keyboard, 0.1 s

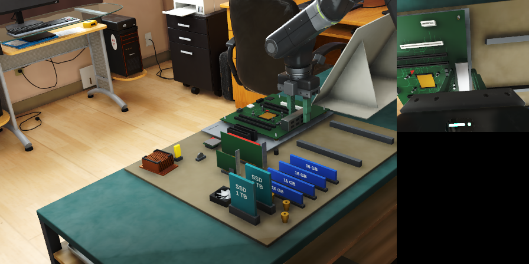R 225 622 1352, 0 100 -1, 67 -1 -74, 40. Base. Camera 670, -4 43 90, 100 10 0

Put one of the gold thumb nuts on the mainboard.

> r3
